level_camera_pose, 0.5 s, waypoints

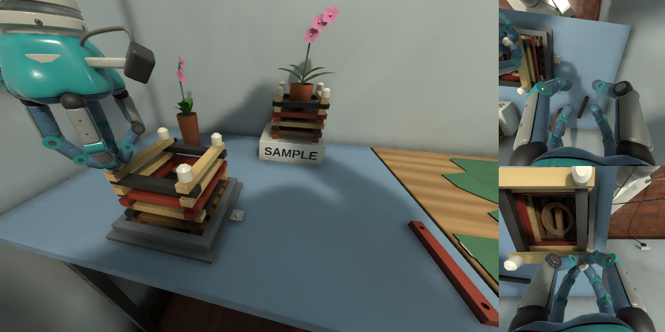R -180 109 189, -1 100 0, -84 0 -53, 11, tips 0 -12 122, 13 0 122, 0 13 122, -12 0 122. L -304 39 275, 0 100 0, -78 0 -62, 44, tips 0 29 124, 28 0 123, 0 -28 123, -28 0 123. Base. Head -27 33. Camera 245, 0 54 84, 100 0 0
R455527297499600500416500447011t500500500i500500500m500500500r500500500 L424510319500600500422500438044t500500500i500500500m500500500r500500500 B500500500 E500500

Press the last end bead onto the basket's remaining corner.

R455527297499600500415500447020t500495500i505500500m500505500r495500500
